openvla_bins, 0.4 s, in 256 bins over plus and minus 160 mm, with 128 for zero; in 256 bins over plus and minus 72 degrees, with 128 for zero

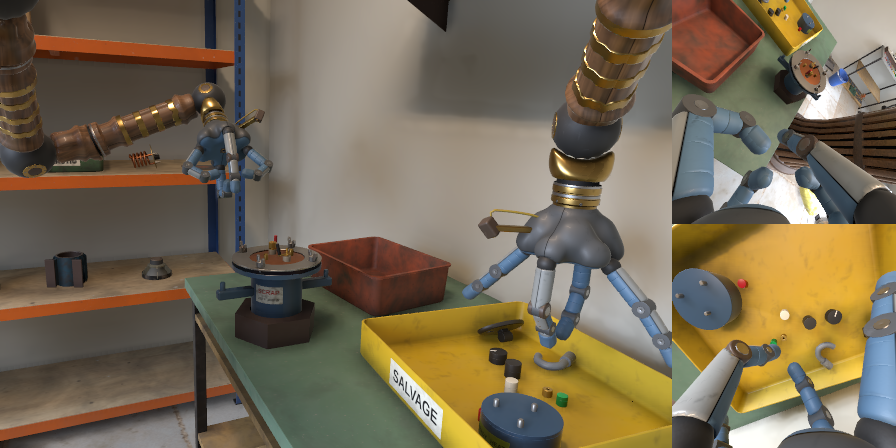R 309 150 739, -4 98 22, 74 -11 66, 22, tips 0 -20 179, 144 0 160, 0 21 179, -145 0 158. L -220 -81 1148, 32 79 -52, 32 -61 -73, 14, tips 0 0 178, 34 0 132, 0 -34 132, -34 0 132. Base. Camera 401, 4 -97 -22

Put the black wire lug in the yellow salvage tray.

127 128 128 128 128 128 28 128 128 128 127 128 128 128 128 128 128 128 128 128 128 128 128 128 128 18 128 128 128 128 128 128 128 128 128 128 128 128 128 128 128
